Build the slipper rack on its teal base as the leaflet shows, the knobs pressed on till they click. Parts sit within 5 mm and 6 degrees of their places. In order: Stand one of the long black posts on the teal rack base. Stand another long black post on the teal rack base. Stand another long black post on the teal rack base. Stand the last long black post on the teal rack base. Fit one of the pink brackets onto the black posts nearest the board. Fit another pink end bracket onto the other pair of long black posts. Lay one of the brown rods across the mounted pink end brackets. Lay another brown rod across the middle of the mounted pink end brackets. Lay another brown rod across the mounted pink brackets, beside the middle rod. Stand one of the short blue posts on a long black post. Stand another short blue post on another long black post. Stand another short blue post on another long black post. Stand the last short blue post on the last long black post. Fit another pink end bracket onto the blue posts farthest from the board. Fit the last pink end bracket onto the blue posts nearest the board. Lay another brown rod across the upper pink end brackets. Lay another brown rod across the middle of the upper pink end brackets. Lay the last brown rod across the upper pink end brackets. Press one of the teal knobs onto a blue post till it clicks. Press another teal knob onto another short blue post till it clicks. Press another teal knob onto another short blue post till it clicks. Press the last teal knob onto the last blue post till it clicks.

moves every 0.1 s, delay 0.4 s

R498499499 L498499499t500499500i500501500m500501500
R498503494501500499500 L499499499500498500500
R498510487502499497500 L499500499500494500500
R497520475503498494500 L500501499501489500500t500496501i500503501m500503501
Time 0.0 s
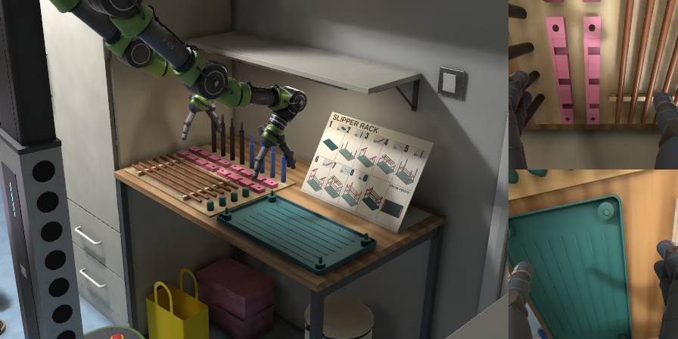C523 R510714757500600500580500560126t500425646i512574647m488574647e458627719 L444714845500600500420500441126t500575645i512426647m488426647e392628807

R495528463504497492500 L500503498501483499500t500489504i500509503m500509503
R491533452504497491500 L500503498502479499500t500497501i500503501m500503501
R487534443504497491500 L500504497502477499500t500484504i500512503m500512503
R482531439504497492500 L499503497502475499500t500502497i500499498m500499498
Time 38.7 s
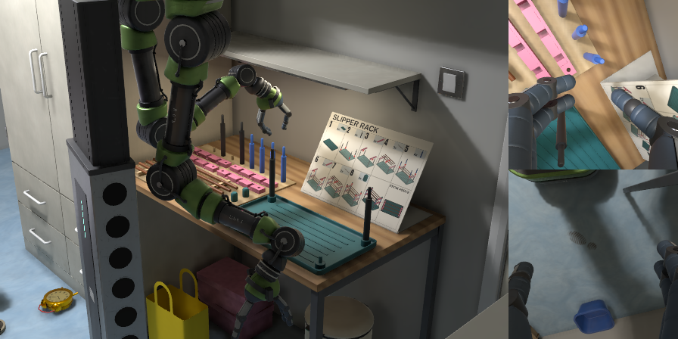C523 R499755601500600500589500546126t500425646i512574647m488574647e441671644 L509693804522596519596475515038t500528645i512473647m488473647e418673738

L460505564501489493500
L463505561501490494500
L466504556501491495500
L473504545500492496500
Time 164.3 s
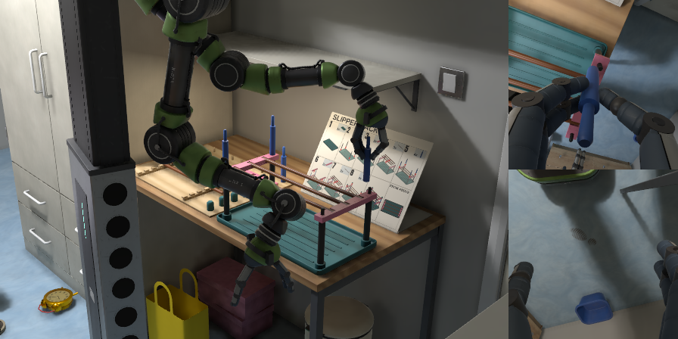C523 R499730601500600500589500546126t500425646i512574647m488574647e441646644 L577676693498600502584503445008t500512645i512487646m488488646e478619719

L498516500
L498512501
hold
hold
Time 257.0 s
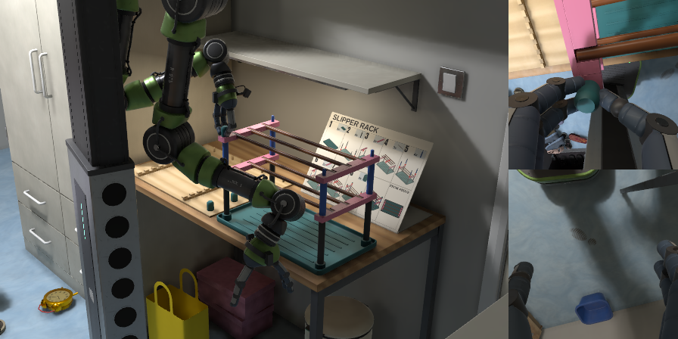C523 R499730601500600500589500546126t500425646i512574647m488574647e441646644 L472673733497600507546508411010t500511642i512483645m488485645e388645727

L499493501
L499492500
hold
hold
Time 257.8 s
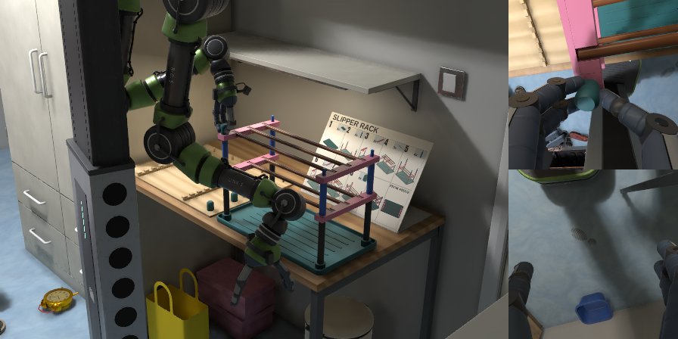C523 R499730601500600500589500546126t500425646i512574647m488574647e441646644 L472671734496600506545507411011t500512643i512483646m488485646e389646727

L499506500t500484493i500516494m500515494
L499506500t500495498i500505498m500505498
Lt500501500i500499500m500499500
Lt500502500i500498500m500498500
Lt500503500i500497500m500497500
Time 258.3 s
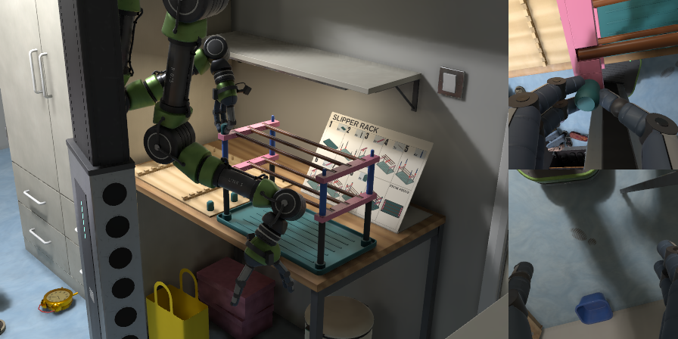C523 R499730601500600500589500546126t500425646i512574647m488574647e441646644 L472671734496600506545507411011t500512643i512483646m488485646e388646727

Lt500504500i500496500m500496500
Lt500508501i500494500m500493500
Lt500508502m500493500
Lt500507502i500498500m500496500
hold
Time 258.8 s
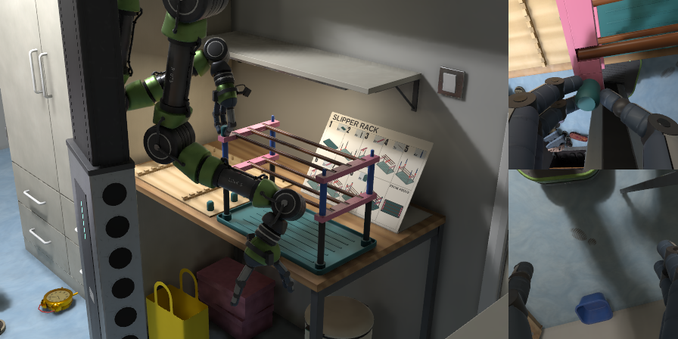C523 R499730601500600500589500546126t500425646i512574647m488574647e441646644 L472672734496600506545507411017t500515643i512480646m488482646e388646727

hold
Lt500501500
Lt500501500
hold
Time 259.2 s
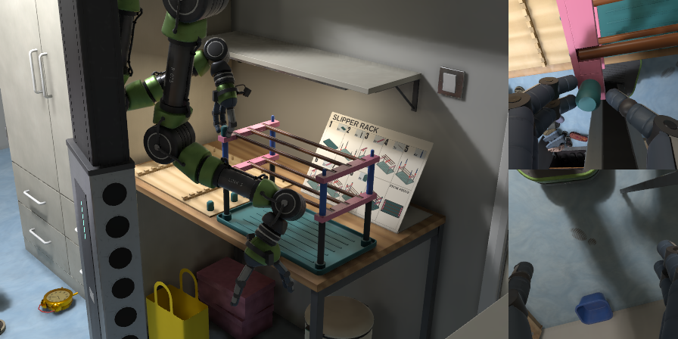C523 R499730601500600500589500546126t500425646i512574647m488574647e441646644 L472672734496600506545507411032t500524645i512475647m488476646e388646727

hold
L500490499t500502500i500498500m500498500
L501480499t500504500i500497500m500496500
L503472501500499500500i500497500
L506472505500497499500
L511478514501494497500
L516485524501491495500
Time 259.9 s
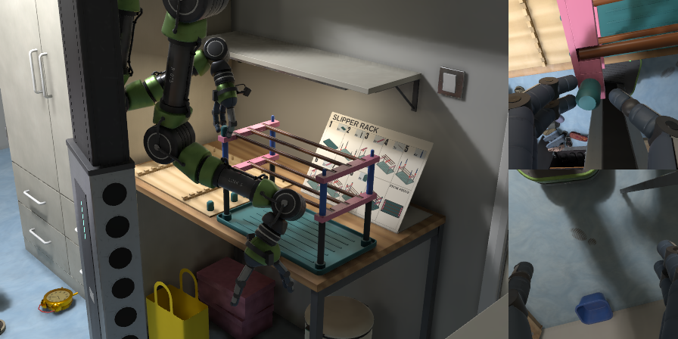C523 R499730601500600500589500546126t500425646i512574647m488574647e441646644 L472670734496600506545507411036t500527645i512474647m488474646e389646727

L517494536500488494500
L514503546499487494500
L507514555498488495500
L500524560498489496500
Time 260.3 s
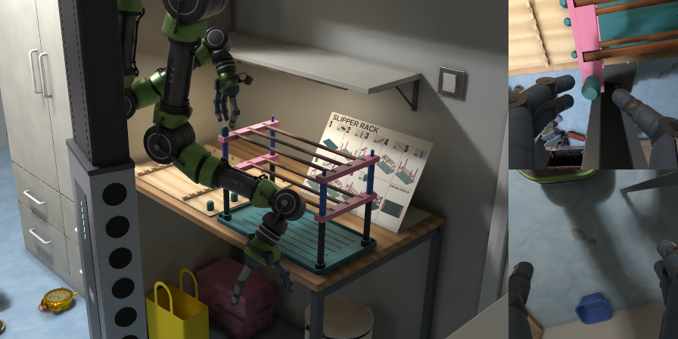C523 R499730601500600500589500546126t500425646i512574647m488574647e441646644 L475662737498600506550507414040t500529645i512472647m488472646e395647728

L493535559498491498500
L490543555498492500500
L488552546498494501500
L488558538498496501500
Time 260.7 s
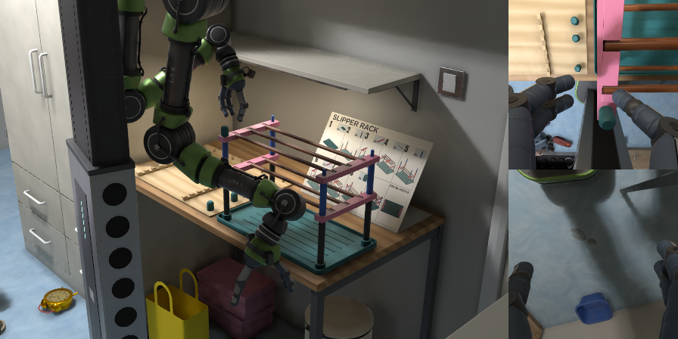C523 R499730601500600500589500546126t500425646i512574647m488574647e441646644 L479665752503600504561502421040t500529645i512472647m488472646e399648726

L489564527498498501500
L491568518499499501500
L495571509499500502500
L498572502
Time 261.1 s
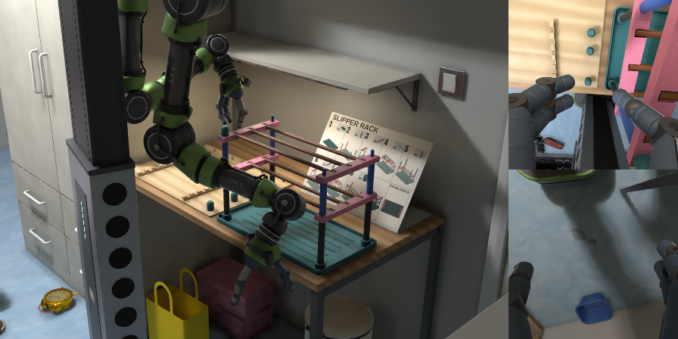C523 R499730601500600500589500546126t500425646i512574647m488574647e441646644 L476680768502600501567499426040t500529645i512472647m488472646e402648724

L502571496
L505570492
L506565489
L507558488
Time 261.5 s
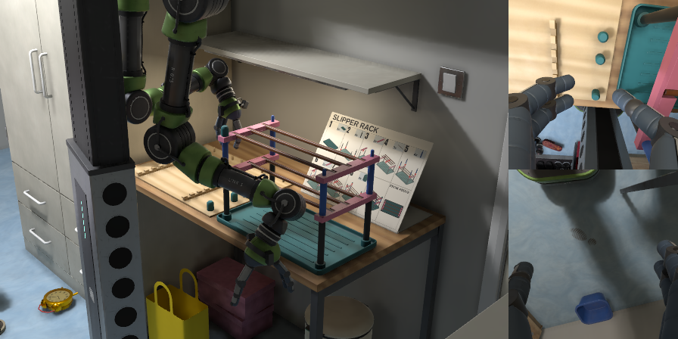C523 R499730601500600500589500546126t500425646i512574647m488574647e441646644 L474702772501600499567499426040t500529645i512472647m488472646e403648723

L506545489
L504533491
L502519494
L501510497
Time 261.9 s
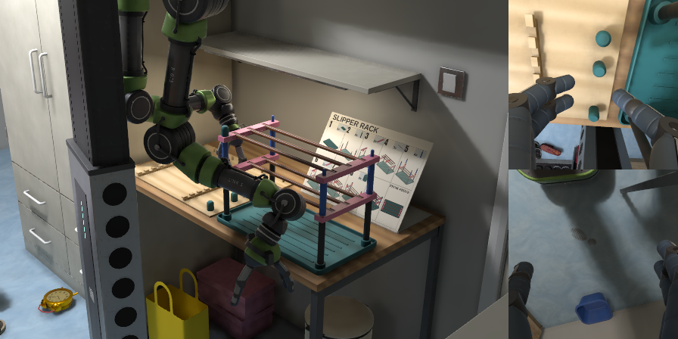C523 R499730601500600500589500546126t500425646i512574647m488574647e441646644 L476723770500600499567500426040t500529645i512472647m488472646e404648725

L500503499500500500500
hold
hold
L500507500
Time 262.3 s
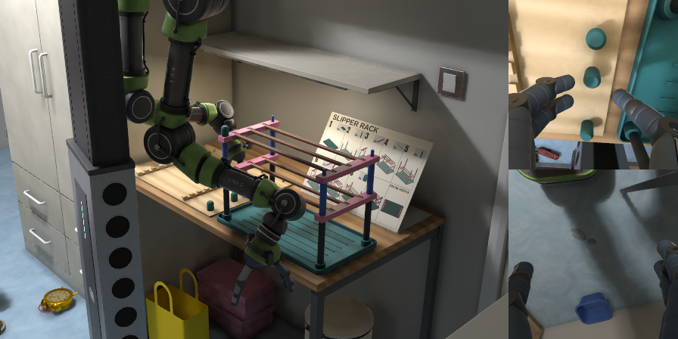C523 R499730601500600500589500546126t500425646i512574647m488574647e441646644 L477731768500600500567500426040t500529645i512472647m488472646e404648726

L500514500t500495499i500504499m500503500
L500522500t500497500i500503500
L499525499t500495499i500505499m500504499
L499524499t500487497i500510498m500510498
L499520499t500496500i500504500m500504500
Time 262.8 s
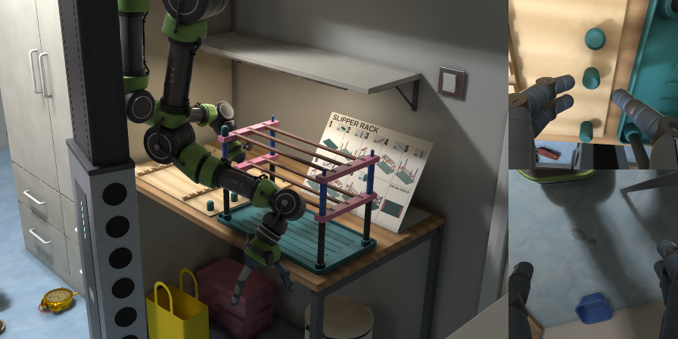C523 R499730601500600500589500546126t500425646i512574647m488574647e441646644 L477732768500600500567500426040t500529645i512472647m488472646e405648727

L499513500t500498501i500503501m500503501
Lt500500502i500502501m500502501
Lt500498501i500503501m500503501
Lt500496500i500504500m500504500
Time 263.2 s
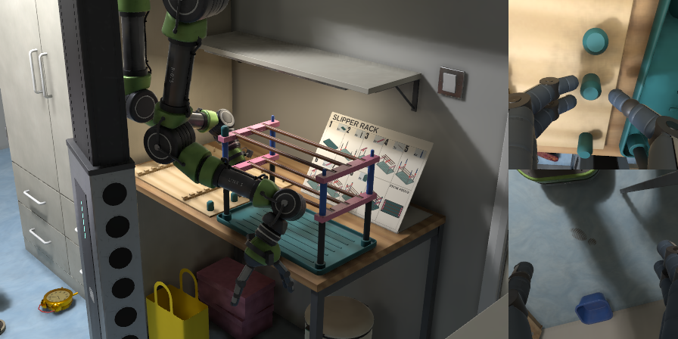C523 R499730601500600500589500546126t500425646i512574647m488574647e441646644 L477740768500600500567500426024t500520644i512480645m488479645e407649729

Lt500496500i500505500m500504500
Lt500496500i500505500m500505500
Lt500499500i500501500m500501500
Lt500489496i500508497m500508497
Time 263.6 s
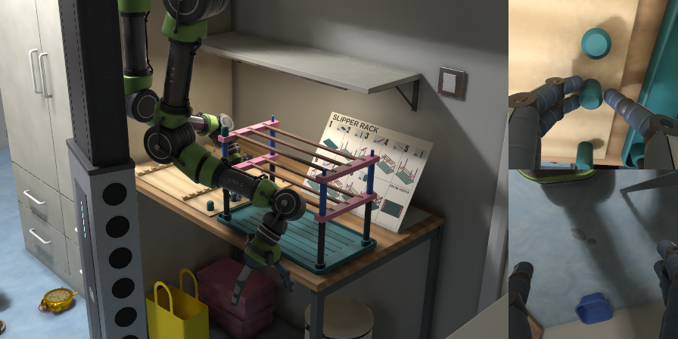C523 R499730601500600500589500546126t500425646i512574647m488574647e441646644 L477742768500600500567500426020t500519645i512482647m488481646e408649729

L500498499t500480490i500515493m500515494
L500490499t500475486i500520490m500519491
L500478500501500500500t500477487i500519491
L499463503501499500500t500478489i500520491m500521491
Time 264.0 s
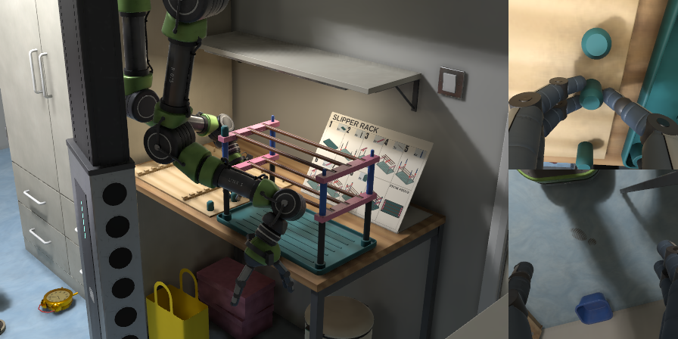C523 R499730601500600500589500546126t500425646i512574647m488574647e441646644 L477742768500600500567500426017t500518646i512484647m488483647e408649729

L499450507500498500500
L499439510t500479490
L500432511499497499500
L501428511499497499500
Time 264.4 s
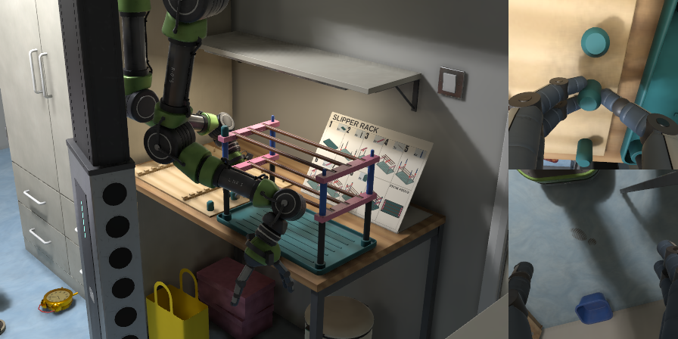C523 R499730601500600500589500546126t500425646i512574647m488574647e441646644 L477739768500600500567500426012t500514643i512485646m488483646e406648728

L502426510499497499500
L504426507499497500500
L506426505499496500500
L510426502499496500500
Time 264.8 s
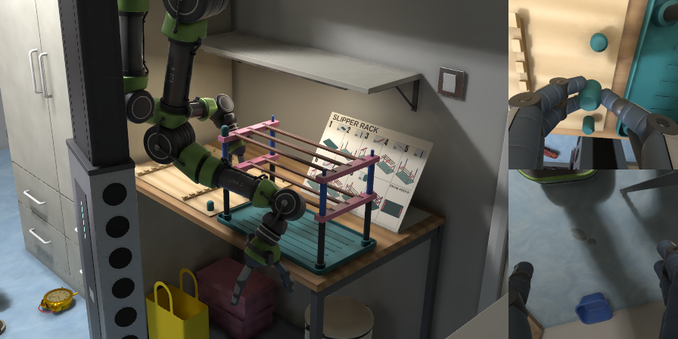C523 R499730601500600500589500546126t500425646i512574647m488574647e441646644 L478720771501600500569499428012t500514643i512485646m488484646e404648725

L514427498499496500500
L520431492499496500500
L525437485
L532446477499497500500
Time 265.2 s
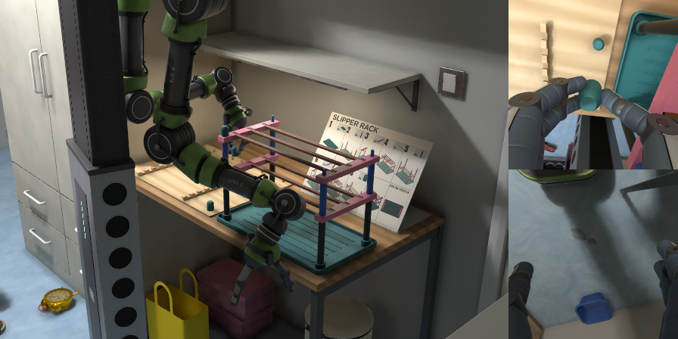C523 R499730601500600500589500546126t500425646i512574647m488574647e441646644 L479697773502600499572498430012t500514643i512485646m488484646e405648726

L539454470500497500500
L545462463500496500500
L549467458
L552474455500497500500
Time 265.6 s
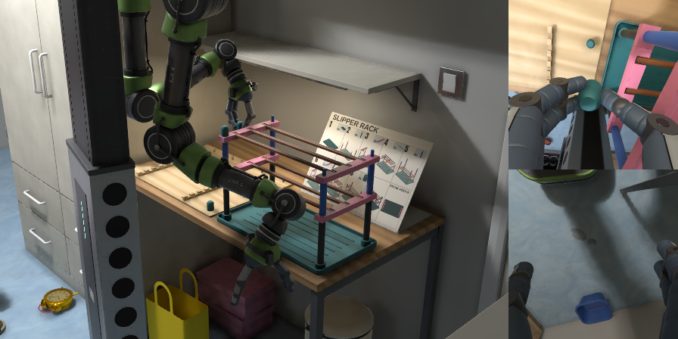C523 R499730601500600500589500546126t500425646i512574647m488574647e441646644 L486676771502600498574498433012t500514643i512485646m488484646e410649731

L553479453500497500500
L554484452500497500500
L555488451500497500500t500480491m500522490
L555492451499497500500
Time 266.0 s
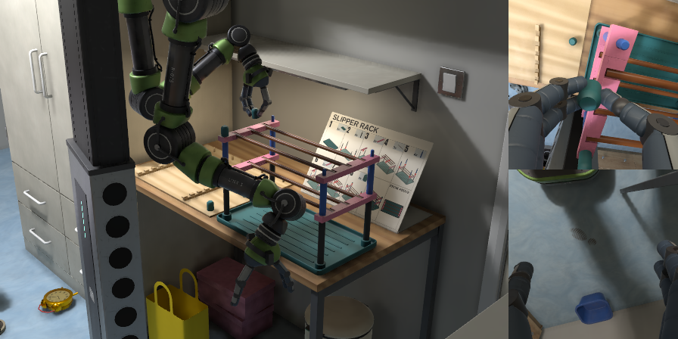C523 R499730601500600500589500546126t500425646i512574647m488574647e441646644 L500664760501600499577498436012t500514643i512485646m488484646e419648736

L555495450499497500500
L555497450500497500500
L555498450500497499500
L554499450500497499500
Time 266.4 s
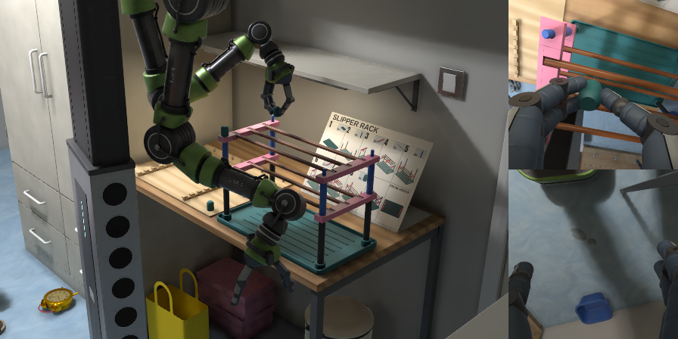C523 R499730601500600500589500546126t500425646i512574647m488574647e441646644 L517660745500600499579500438013t500514644i512485646m488484646e432646737

L554500450
L554501450500498499500
L554502450501498499500
L554502451501497500500
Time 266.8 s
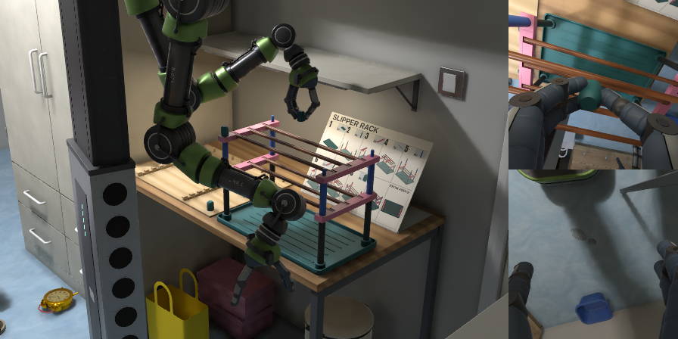C523 R499730601500600500589500546126t500425646i512574647m488574647e441646644 L535659730499600499581500441013t500514644i512486646m488484646e446642735

L553503451
L549503454500498499500
L544503458500498499500
L535503468
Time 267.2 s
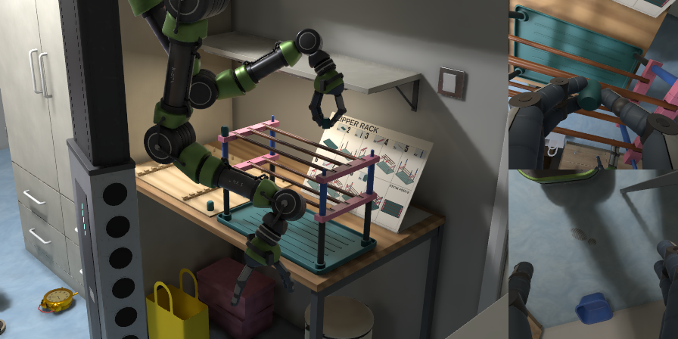C523 R499730601500600500589500546126t500425646i512574647m488574647e441646644 L552660714499600500582500443013t500514644i512486646m488484646e460635729

L525502477
L514501487500499499500
hold
hold
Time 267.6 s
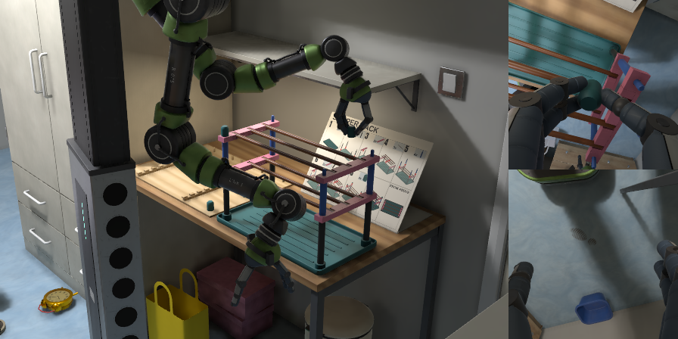C523 R500730601500600500589500546126t500425646i512574647m488574647e441646644 L568661700499600500583501445013t500514644i512486646m488484646e472626722

hold
hold
hold
hold
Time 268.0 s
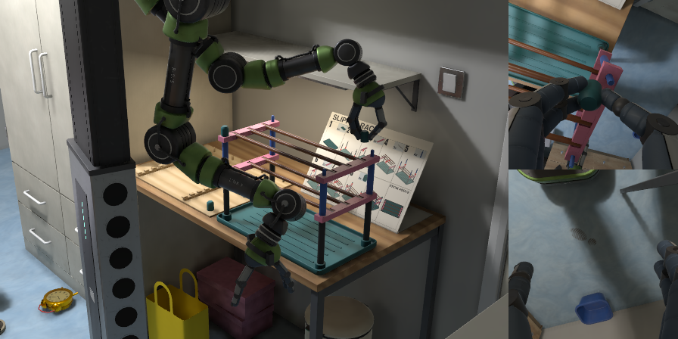C523 R500730601500600500589500546126t500425646i512574647m488574647e441646644 L573661695499600500584501446013t500514644i512486646m488484646e475623720

L498499501
L498499502
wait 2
L498499501
hold
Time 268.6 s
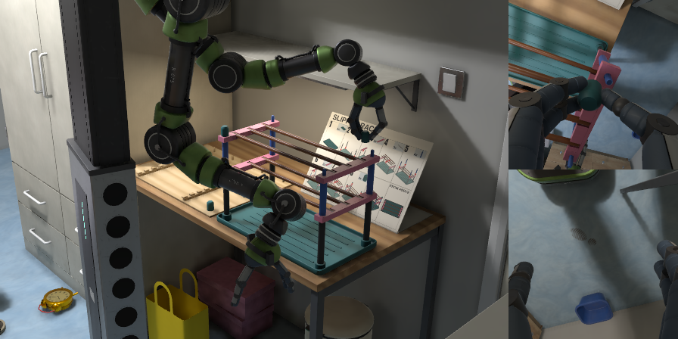C523 R500730601500600500589500546126t500425646i512574647m488574647e441646644 L573661695499600500584501446013t500514644i512486646m488484646e475623721

hold
L507502495501500502500
L514506491502500505500
L517510489502500506500
L513513491
L507515495
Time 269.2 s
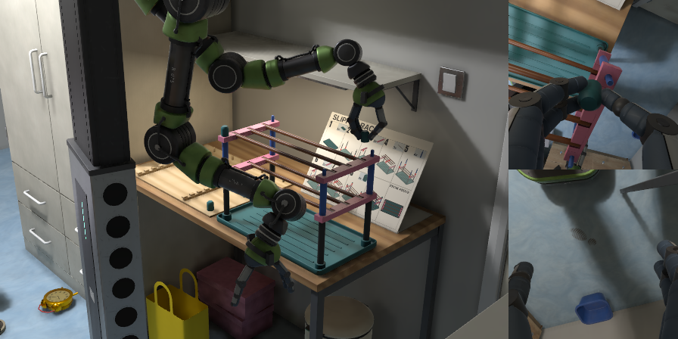C523 R499730601500600500589500546126t500425646i512574647m488574647e441646644 L573662695499600500584501446013t500514644i512486646m488484646e476623721

L502516498
R498499501 L499517500500500500500
L498517501
L498513501
